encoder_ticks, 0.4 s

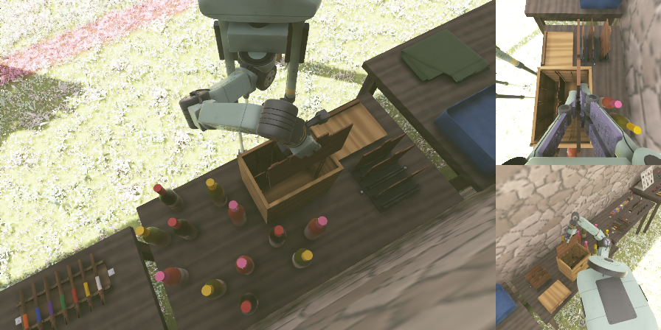R joints 31 113 -55 80 -44 110 -50, 617 187 1191, -25 38 -89, 83 56 1, 3. Torso joints 613. Base. Camera 960 98 1860, -38 -10 -92, -12 99 -6
2405,3331,1420,2957,1547,3297,1483,3,613,0,0,2048

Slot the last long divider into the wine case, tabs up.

2453,3307,1440,2995,1555,3312,1477,0,613,0,0,2048
